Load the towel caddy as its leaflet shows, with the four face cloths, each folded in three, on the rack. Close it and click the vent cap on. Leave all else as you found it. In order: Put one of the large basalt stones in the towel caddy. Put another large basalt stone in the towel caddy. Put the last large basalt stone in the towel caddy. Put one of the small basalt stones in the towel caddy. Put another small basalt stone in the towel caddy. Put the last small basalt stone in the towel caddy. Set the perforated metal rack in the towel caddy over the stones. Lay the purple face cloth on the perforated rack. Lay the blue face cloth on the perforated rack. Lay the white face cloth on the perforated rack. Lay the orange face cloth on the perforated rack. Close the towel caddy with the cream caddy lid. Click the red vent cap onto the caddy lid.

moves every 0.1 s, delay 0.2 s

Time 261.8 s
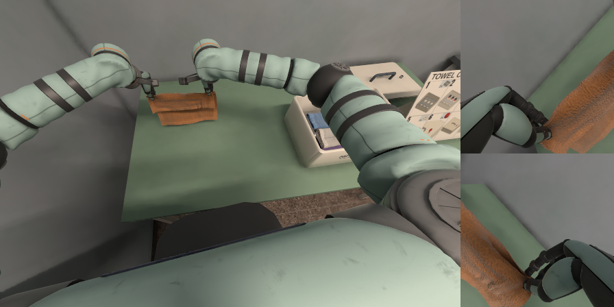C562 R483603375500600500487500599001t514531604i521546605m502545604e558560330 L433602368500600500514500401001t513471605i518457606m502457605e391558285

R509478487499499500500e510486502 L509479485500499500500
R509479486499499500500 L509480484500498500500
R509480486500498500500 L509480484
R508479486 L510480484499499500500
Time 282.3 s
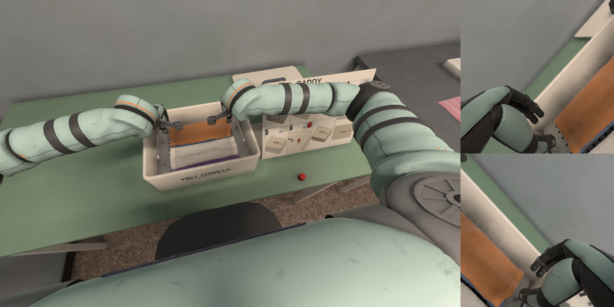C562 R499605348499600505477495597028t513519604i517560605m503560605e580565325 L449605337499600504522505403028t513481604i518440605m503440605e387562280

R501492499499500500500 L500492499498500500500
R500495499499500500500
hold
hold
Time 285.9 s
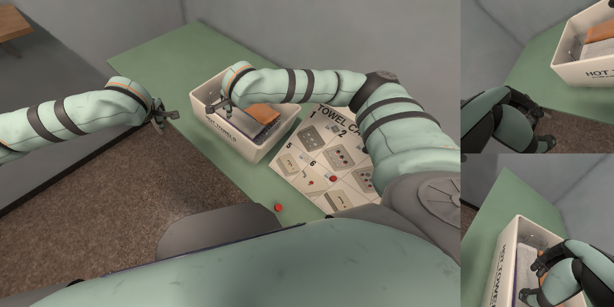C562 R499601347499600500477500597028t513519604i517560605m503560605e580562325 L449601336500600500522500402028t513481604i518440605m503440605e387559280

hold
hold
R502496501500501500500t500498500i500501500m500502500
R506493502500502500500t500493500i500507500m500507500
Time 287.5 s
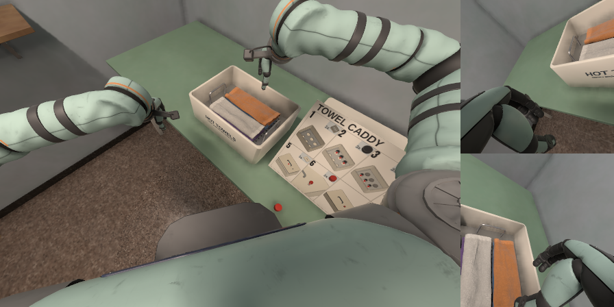C562 R529577360500600500503500600050t513508604i517570605m503571605e600542317 L449601336500600500522500402028t513481604i518440605m503440605e387559281

R535490505500507500500
R536493503500507499500
R537496502500507499500
R536497501501507500500
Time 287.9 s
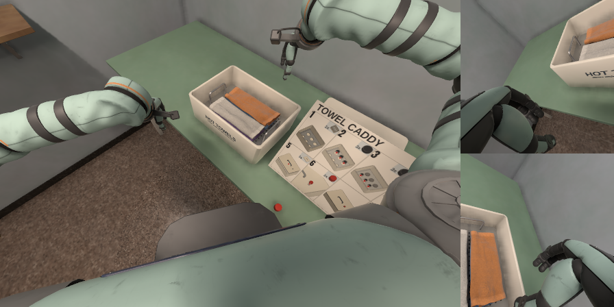C562 R545573363500600500514500599050t513508604i517570605m503571605e609538309 L449601336500600500522500402028t513481604i518440605m503440605e386559281

R536498501500507500500
R537499501500507499500
R537499501500507499500
R537498501500507500500
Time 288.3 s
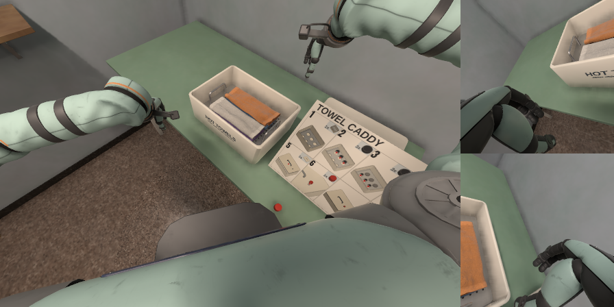C562 R561572364500600500524500597050t513508604i517570605m503571605e617534298 L449601336500600500522500402028t513481604i518440605m503440605e386559281

R536498501500507500500
R536498500500507500500
R537498500500507499500
R537498500500507499500
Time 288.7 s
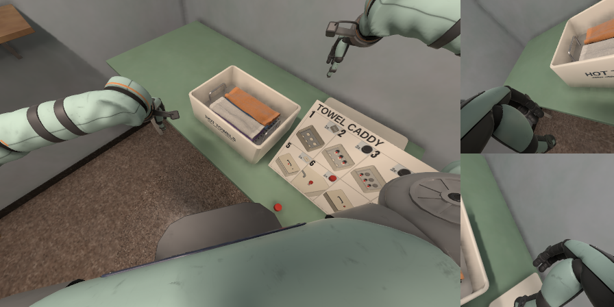C562 R578572365499600500535500594050t513508604i517570605m503571605e622529289 L449601336500600500522500402028t513481604i518440605m503440605e386559281

R536499501501507500500
R536499501501506500500
R537498500500506499500
R537499500500507499500
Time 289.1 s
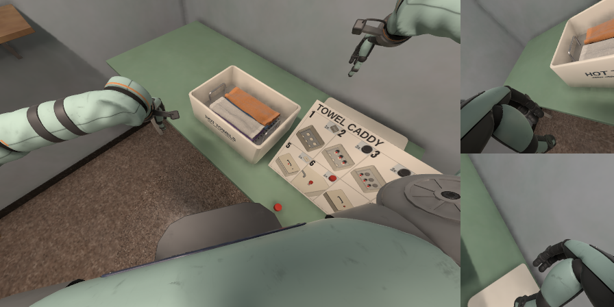C562 R595573366499600500544500590050t513508604i517570605m503571605e624524281 L449601336500600500522500402028t513481604i518440605m503440605e386559281

R536502500500507500500
R535504499500507500500
R534507498500506500500
R534511497500506499500
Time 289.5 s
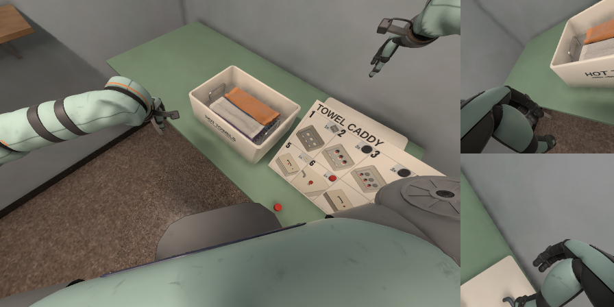C562 R611574367499600500553500585050t513508604i517570605m503571605e625521276 L449601336500600500522500402028t513481604i518440605m503440605e386559281

R532515496501506499500
R530518495501505500500
R529520494500504500500
R527522493500504499500
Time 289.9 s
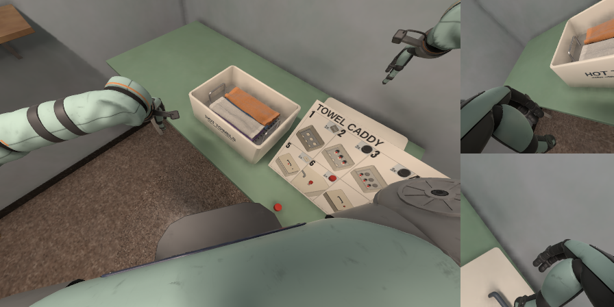C562 R626581365499600500560500580050t513508604i517570605m503571605e625520274 L449601336500600500522500402028t513481604i518440605m503440605e386559281

R526523493500504499500
R526522494500504499500
R523520494500504500500
R519517495500503500500
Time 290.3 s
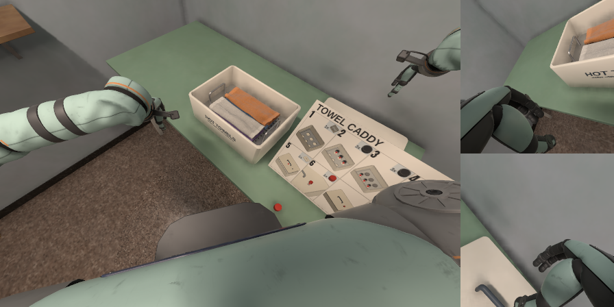C562 R638592363500600500565500576050t513508604i517570605m503571605e625522275 L449601336500600500522500402028t513481604i518440605m503440605e386559281

R513512496501502500500
R508506497
R503501498500501499500
hold
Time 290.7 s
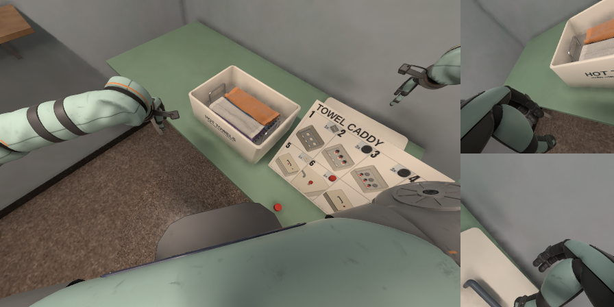C562 R645599362499600500567500574050t513508604i517570605m503571605e626524276 L449601336500600500522500402028t513481604i518440605m503440605e386559281

hold
hold
hold
R498498498
hold
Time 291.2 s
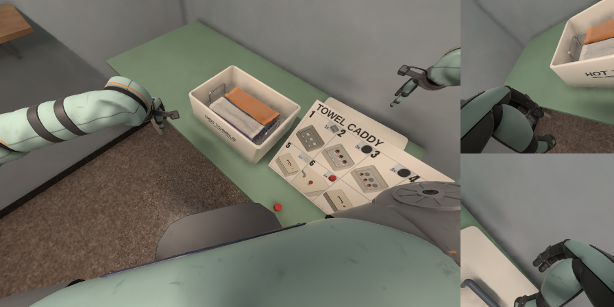C562 R645599362500600500568500574050t513508604i517570605m503571605e626525276 L449601336500600500522500402028t513481604i518440605m503440605e386559281

hold
R499497499
hold
hold
R499501499
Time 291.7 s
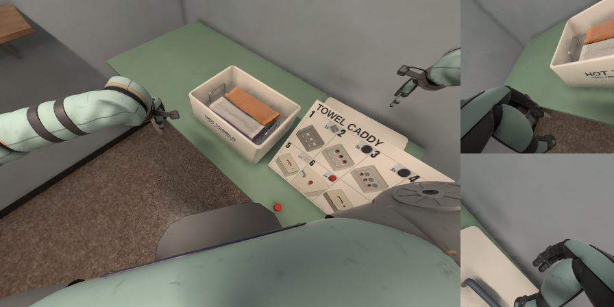C562 R645599362500600500568500574050t513508604i517570605m503571605e626524276 L449601336500600500522500402028t513481604i518440605m503440605e386559281

R499505499
R499510499
R499516499
R499520498
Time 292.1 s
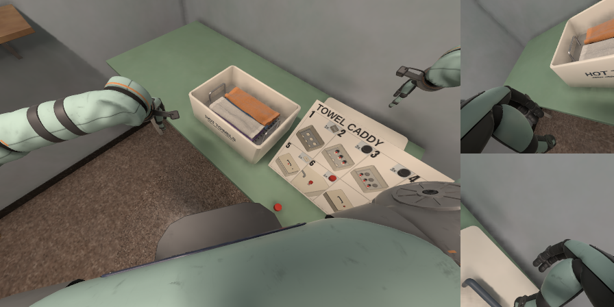C562 R645601362500600500568500574050t513508604i517570605m503571605e626526277 L449601336500600500522500402028t513481604i518440605m503440605e386559281

R499523498
R499524499
R499524499
R499524499
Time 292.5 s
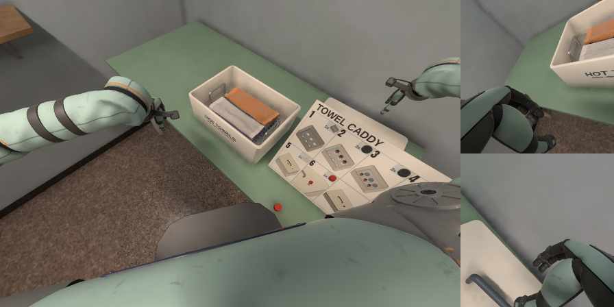C562 R645611362500600500568500574050t513508604i517570605m503571605e626532279 L449601336500600500522500402028t513481604i518440605m503440605e386559281

R499524499
R499524499
R499523499
R499521499
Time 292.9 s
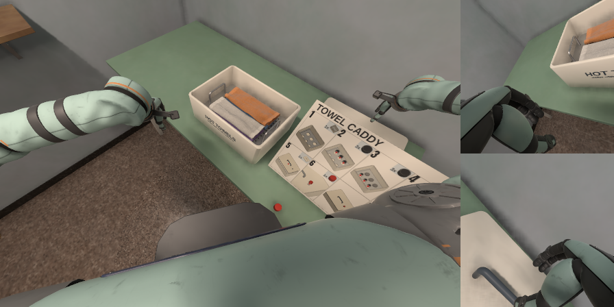C562 R645623362500600500568500574050t513508604i517570605m503571605e627539282 L449601336500600500522500402028t513481604i518440605m503440605e386559281

R499518498
R499512498
R499506499501500500500
hold
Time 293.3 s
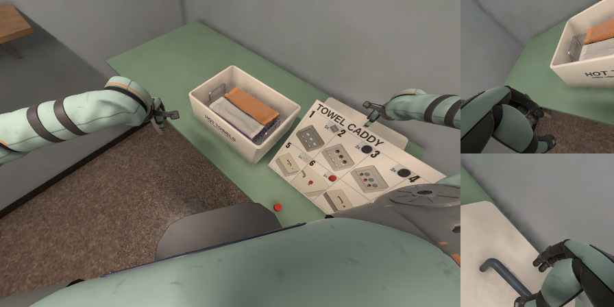C562 R645632362500600500568500574050t513508604i517570605m503571605e626545284 L449601336500600500522500402028t513481604i518440605m503440605e386559281

hold
hold
R499500499t500507500i500495500m500495500
R500502499
R500506499i500495500m500495500
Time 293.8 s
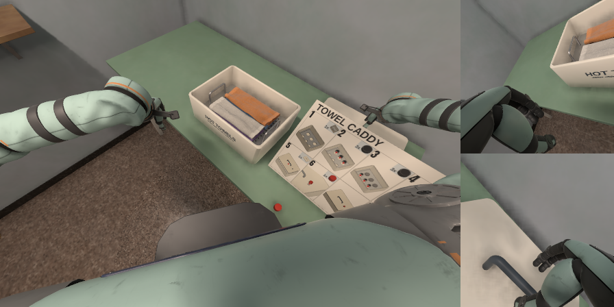C562 R645634362500600501568500574050t513508604i517570605m503571605e626546284 L449601336500600500522500402028t513481604i518440605m503440605e386559281

R499509498t500504500i500496500m500495500
R499510498t500507499i500495500m500498500
R500510498t500501500i500498500m500498500
R500507499t500506499i500496499m500498499
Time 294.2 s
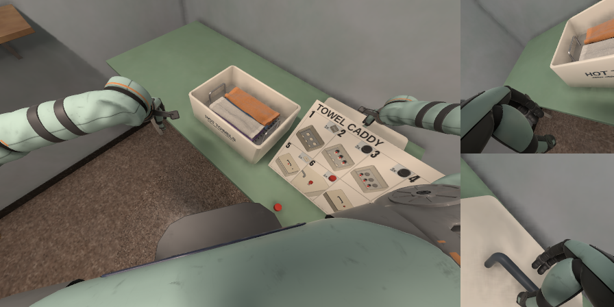C562 R645638362500600500568500574036t513515604i517564605m503564605e626549285 L449601336500600500522500402028t513481604i518440605m503440605e386559281

R499503499t500498500i500501500m500499500
R499500499
hold
hold
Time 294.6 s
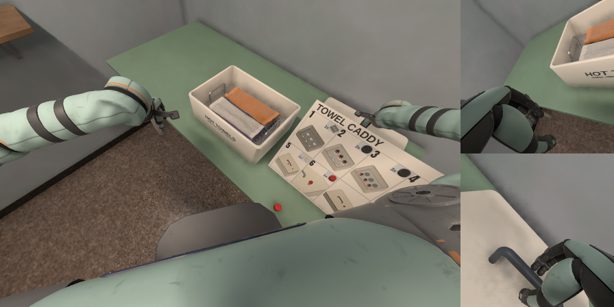C562 R645641362500600500568500574031t513519604i517561605m503563605e625552285 L449601336500600500522500402028t513481604i518440605m503440605e386559281

R499498499499500500500
hold
hold
Rt500502500i500498500m500498500
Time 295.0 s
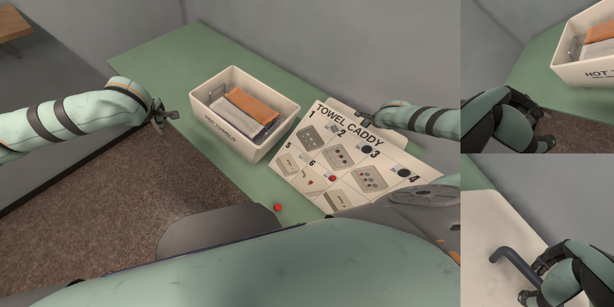C562 R645641362500600500568500574034t513516604i517563605m503563605e625552286 L449601336500600500522500402028t513481604i518440605m503440605e386559281

Rt500504500i500496500m500495500
Ri500496500
Rt500504500i500496500m500495500
Ri500496500m500495500
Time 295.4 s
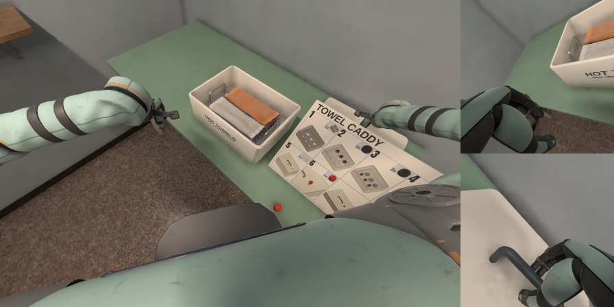C562 R645641362500600500568501574027t513519604i517559605m503559605e625552286 L449601336500600500522500402028t513481604i518440605m503440605e386559281

Rt500503500i500496500m500495500
Rt500503500i500496500m500495500
Rt500503500i500496500m500495500
Rt500503500i500496500m500495500
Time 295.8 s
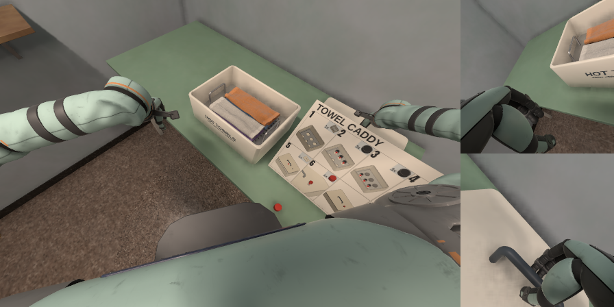C562 R645641362500600500568501574019t513522604i517555605m504553605e625552286 L449601336500600500522500402028t513481604i518440605m503440605e386559281

Rt500503500i500495500m500495500
Rt500503500i500495500m500500499
Rt500503500i500495500m500501499
Rt500504501i501500500m500501500
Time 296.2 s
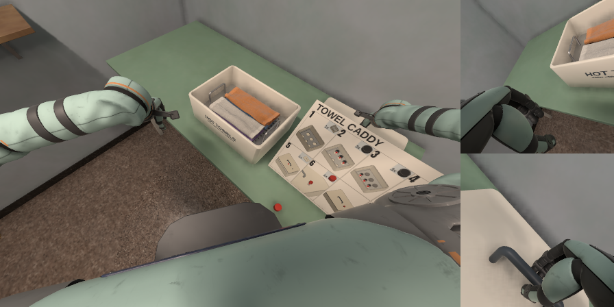C562 R645641362500600500568501574012t513526604i517550605m503550606e625552285 L449601336500600500522500402028t513481604i518440605m503440605e386559281

R499497498t500504500
Rt500504500i500501499
Rt500506500
Rt500505499i499495499m500497499
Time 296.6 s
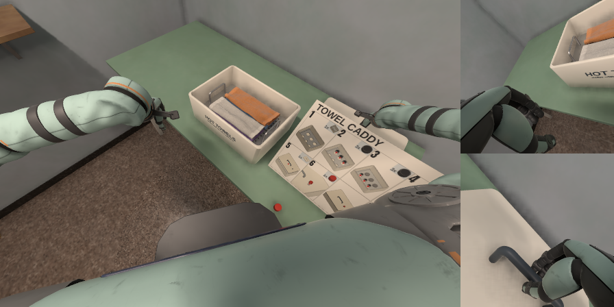C562 R645641362500600499568501574009t513529605i518551606m503551606e625551285 L449601336500600500522500402028t513481604i518440605m503440605e386559281

Rt501517493i499487496m500493497
Rt503527486i499480491m500489495
Rt504530483i499478489m501489494
Rm501489495
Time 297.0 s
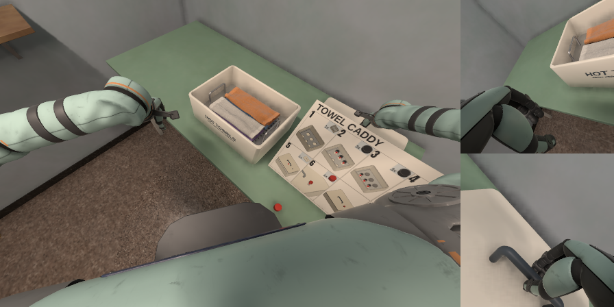C562 R645641362500600499568501574004t513532604i517548605m503549605e625552285 L449601336500600500522500402028t513481604i518440605m503440605e386559281

Ri500479490
Rt504526485
hold
hold
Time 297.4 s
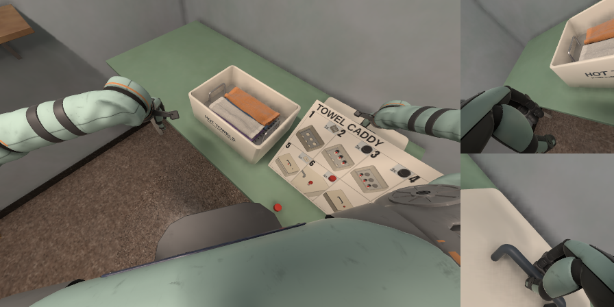C562 R645642361500600499568501574000t513535603i517548605m504548605e625552285 L449601336500600500522500402028t513481604i518440605m503440605e386559280

hold
hold
hold
hold
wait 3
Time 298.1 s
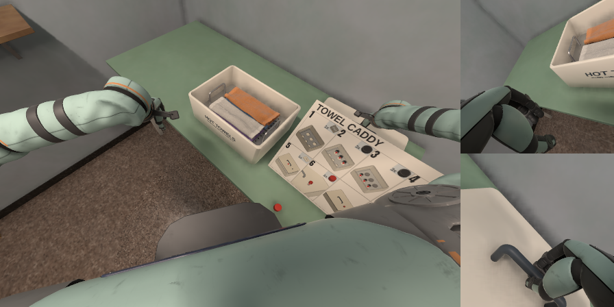C562 R645642362500600499568501574000t513535603i517548605m504548605e625552285 L449601336500600500522500402028t513481604i518440605m503440605e386559280

hold
hold
Rt503525486i499478489m500490495
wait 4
R499494498
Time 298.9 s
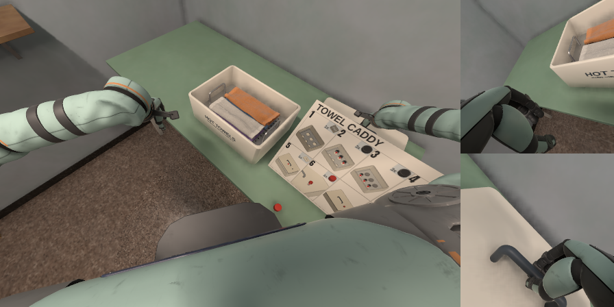C562 R645642362500600499568501574000t512535603i518547605m503548605e625552285 L449601336500600500522500402028t513481604i518440605m503440605e386559280

hold
hold
hold
R499494499
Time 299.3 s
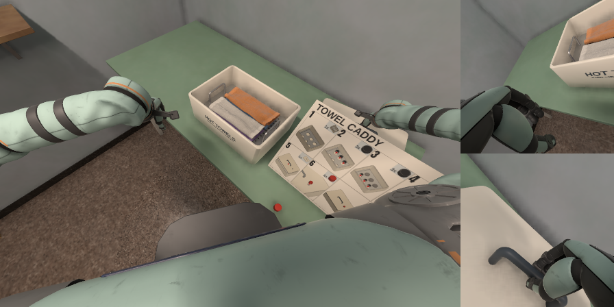C562 R645641361500600499568501574000t512535603i518547605m503548605e625551285 L449601336500600500522500402028t513481604i518440605m503440605e386559280

R499492498501501500500
R498489498
R498486498500502499500
R497482498
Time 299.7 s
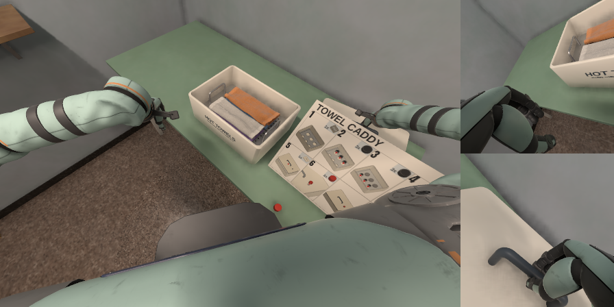C562 R644639361499600500568500573000t512535603i518547605m503548605e625550284 L449601336500600500522500402028t513481604i518440605m503440605e386559280

R497480497500502500500t505525487
R497481497500502500500
R497481497500502500500
R496482497500502500500
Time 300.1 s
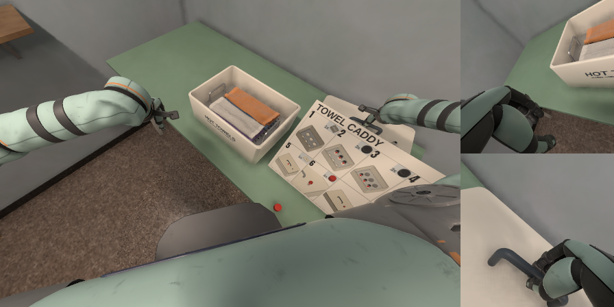C562 R644633361500600500571500571000t512535603i518547605m503547605e626545283 L449601336500600500522500402028t513481604i518440605m503440605e386559280

R497482498500502500500
R497482498500502500500
R496481497500502500500
R496481497500502500500
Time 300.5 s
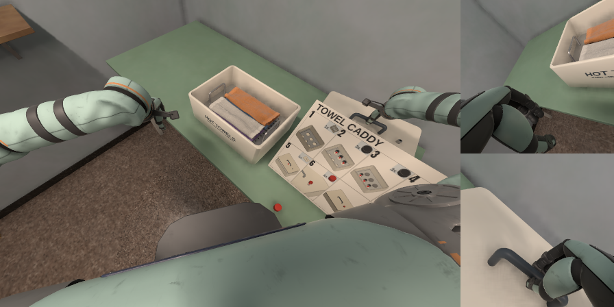C562 R643627360500600500573500569000t512535603i518547605m503547605e626540282 L449601336500600500522500402028t513481604i518440605m503440605e386559280

R496482497500502500500
R497484497500502500500
R497485498
R497488498500501500500t506525487
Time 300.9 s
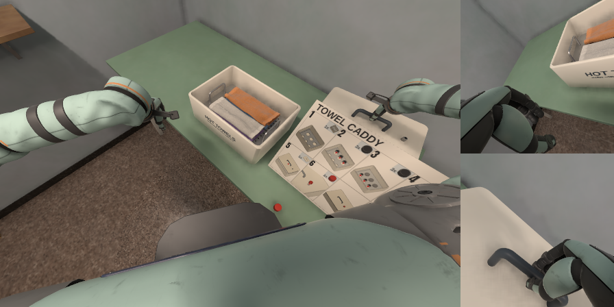C562 R642621360500600500575500566000t512535603i518547605m503547604e626536281 L449601336500600500522500402028t513481604i518440605m503440605e386559280

R498491498
hold
hold
R499496499
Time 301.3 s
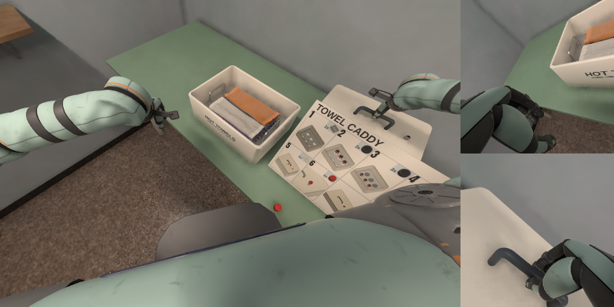C562 R641618359499600500575501566000t512535603i518547605m503547604e626534280 L449601336500600500522500402028t513481604i518440605m503440605e386559280

hold
hold
hold
R499497498
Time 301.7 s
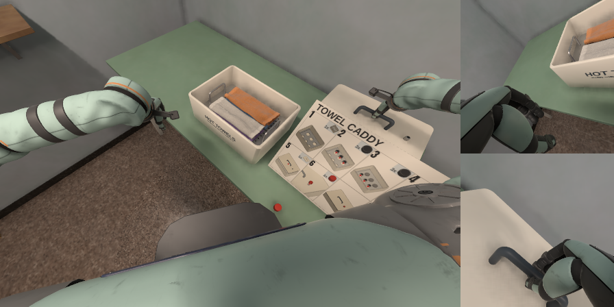C562 R641618360499600500575501566000t513535603i518547605m503547604e626535280 L449601336500600500522500402028t513481604i518440605m503440605e386559280

hold
R499497498
hold
hold
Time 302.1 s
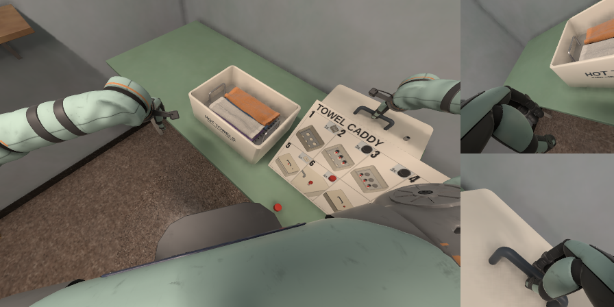C562 R641619359499600500575501566000t513535603i518547605m503546604e626535280 L449601336500600500522500402028t513481604i518440605m503440605e386559280

hold
hold
hold
hold
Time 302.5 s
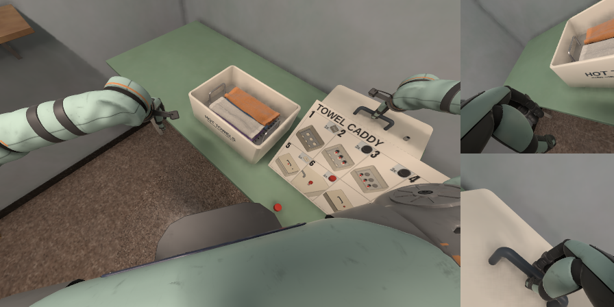C562 R641619359499600500575501566000t513535603i518547605m503547604e626535280 L449601336500600500522500402028t513481604i518440605m503440605e386559280

hold
hold
R499492499
R499488498
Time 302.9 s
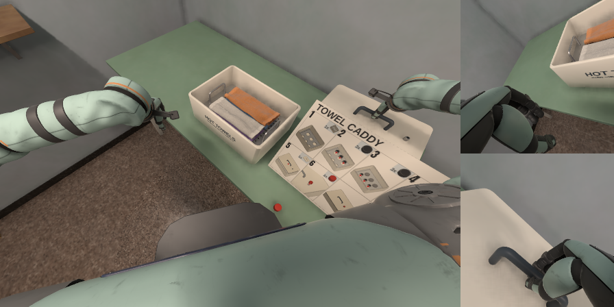C562 R641619359499600500575501566000t513535603i518547605m503547604e626535280 L449601336500600500522500402028t513481604i518440605m503440605e386559280

R498481498
R498475498501500500500
R498469498
R497466498
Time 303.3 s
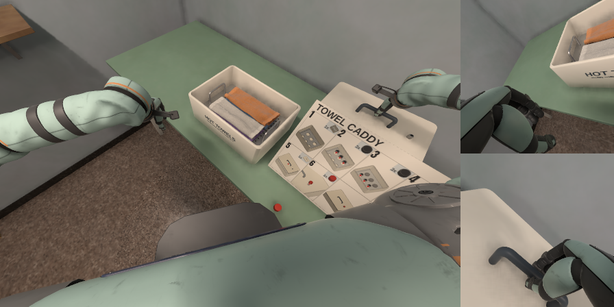C562 R641612359499600500576500566000t513535603i518547605m503546604e626531278 L449601336500600500522500402028t513481604i518440605m503440605e386559280

R498465498
R498466497501499501500
R498465498
R498465498
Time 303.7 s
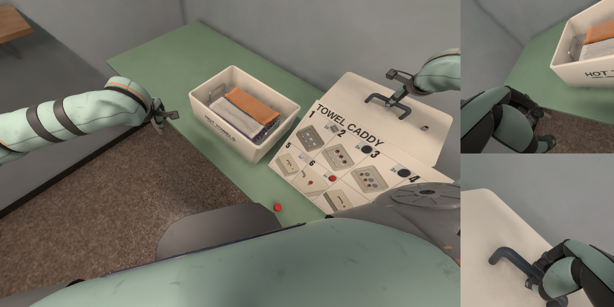C562 R640599359499600501575500566000t513535603i518547605m503546604e625523275 L449601336500600500522500402028t513481604i518440605m503440605e386559280

R498465497
R498465498
R498466498500500501500
R497466498501500501500
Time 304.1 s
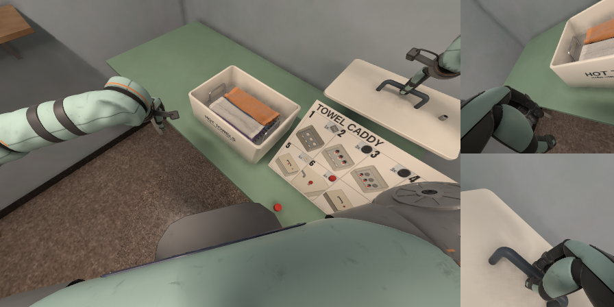C562 R640585359498600501575500566000t513535603i518547605m503546604e624517271 L449601336500600500522500402028t513481604i518440605m503440605e386559280

R495466498
R492466498
R487468500e501500498
R481473501500499501500e502503500
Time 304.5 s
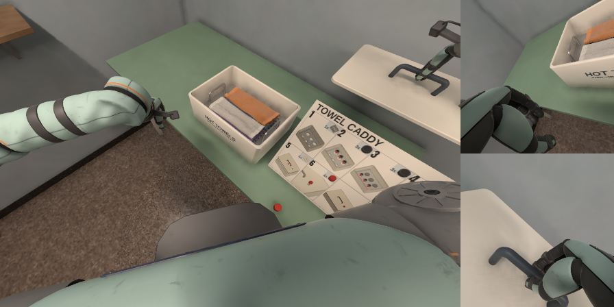C562 R638571359497600502575501566000t513535603i518547605m503546604e623513268 L449601336500600500522500402028t513481604i518440605m503440605e386559280

R476479502
R472485503501500500500
R470490504
R469494504500500500500
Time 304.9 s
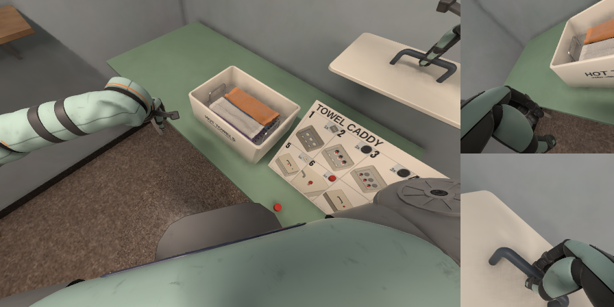C562 R628563360496600503574501567000t513535603i518547605m503546604e623514269 L449601336500600500522500402028t513481604i518440605m503440605e386560281

R469496504
R468497504
R468497504
R469496504
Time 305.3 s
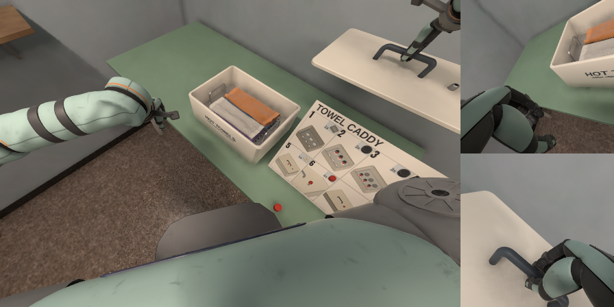C562 R615563363497600502575501567000t513535603i518547605m503546604e624519275 L449601336500600500522500402028t513481604i518440605m503440605e386560280

R469496504
R468496504
R469497504
R469497504
